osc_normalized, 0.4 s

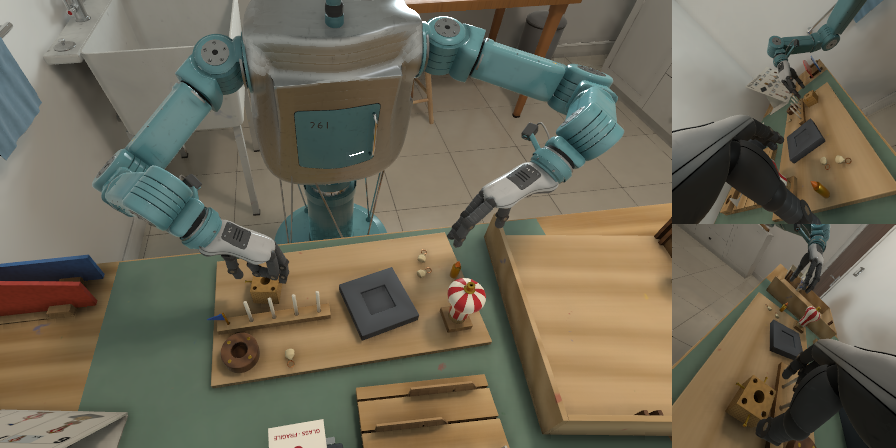R 545 -197 90, 0 2 -100, 29 96 2, 42, tips 15 7 124, 15 85 125, 6 43 74. L 541 190 133, 8 -24 -97, -33 91 -26, 96, tips 15 12 123, 21 -106 124, 4 -106 125. Base. Camera 942 -124 668, -64 10 -76, 16 99 -1

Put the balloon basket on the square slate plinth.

[0.006, 0.005, -0.058, -0.025, 0.011, 0.138, 0.12, 0.000, 0.000, 0.000, 0.000, 0.000, 0.000, 0.000, 0.000, 0.000, 0.000, 0.000, 0.000, 0.000, 0.000, 0.000, -1.00, 0.000, 0.000, 0.000, 0.000, 0.000, 0.000, 0.000, 0.000, 0.000, 0.000, 0.000, 0.000]
